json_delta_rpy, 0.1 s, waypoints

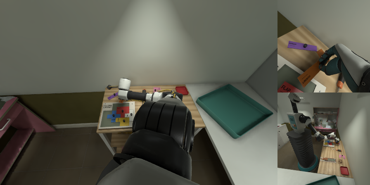R 355 -601 74, 0 0 -100, 52 -86 0, 8, tips 15 34 124, 24 55 126, 7 59 125, -10 42 59, -21 41 54. Base. Head -68 47. Camera 19 -80 749, 25 -63 -74, -93 -37 0

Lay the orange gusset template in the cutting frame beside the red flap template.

{"arm": {"position": {"x": 7.8, "y": 16.2, "z": -0.4}, "rotation": {"roll": -0.2, "pitch": -0.4, "yaw": 22.8}, "grip": 0.00, "thumb": {"thumb_x": 0.3, "thumb_y": 7.1, "thumb_z": -1.6}, "index": {"index_x": -1.1, "index_y": -4.8, "index_z": -1.5}, "middle": {"middle_x": -0.2, "middle_y": -3.6, "middle_z": -1.6}, "ring": {"ring_x": 0.0, "ring_y": 0.1, "ring_z": 0.3}, "little": {"little_x": 0.7, "little_y": 0.1, "little_z": 0.4}}, "base": {"forward": 0.1, "left": 0.0, "turn_left": 0.0}, "head": {"pan": 0.9, "tilt": -0.5}}
